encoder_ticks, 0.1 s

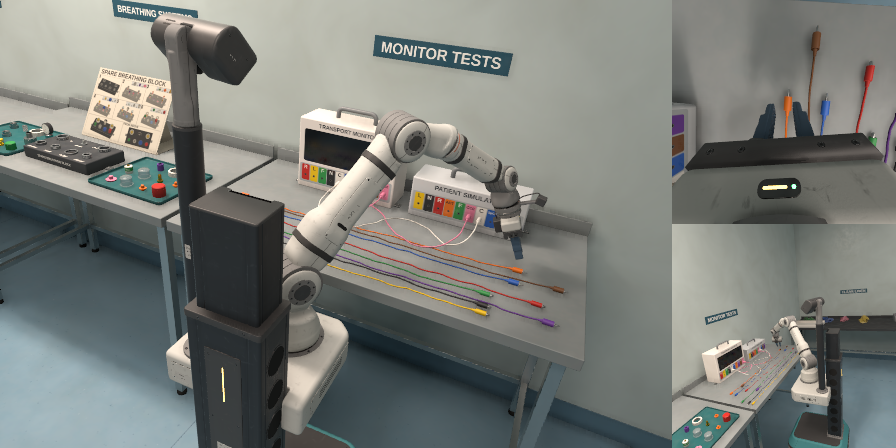R joints 38 34 86 -24 45 59, 536 -462 883, 5 -41 -91, -99 -13 0, 25. Torso joints 351. Base. Camera -748 -417 1557, 82 32 -47, 40 -91 7
2486,2429,3024,1771,2563,2717,25,351,0,0,2048

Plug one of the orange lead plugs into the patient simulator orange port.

2486,2449,3016,1749,2577,2796,25,351,0,0,2048
